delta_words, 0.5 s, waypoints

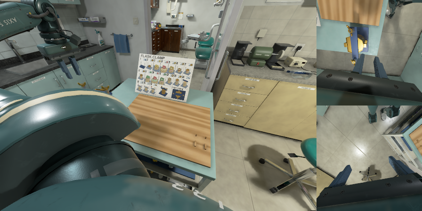R 428 190 -47, 0 100 0, -64 0 77, 110. L -364 207 452, -1 100 1, -43 0 -90, 28. Base. Head 50 40. Camera 516, 0 65 76, 100 0 0

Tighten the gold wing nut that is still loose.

R right 0 L right 16 up 10 near 24 tipaway 0 open 1 B500500500
